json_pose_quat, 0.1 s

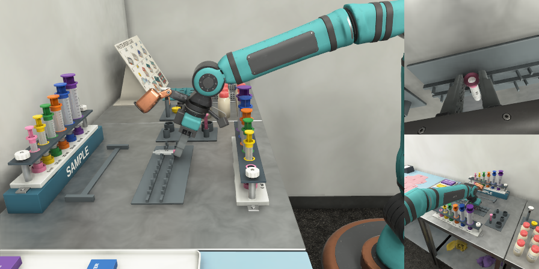R 714 -256 29, 38 -16 -91, 38 93 0, 23. Camera 941 641 430, -29 -88 -36, -94 33 -4
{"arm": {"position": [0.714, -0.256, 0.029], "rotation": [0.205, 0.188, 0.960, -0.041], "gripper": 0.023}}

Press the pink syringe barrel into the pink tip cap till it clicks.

{"arm": {"position": [0.713, -0.253, 0.059], "rotation": [0.196, 0.165, 0.966, -0.035], "gripper": 0.000}}
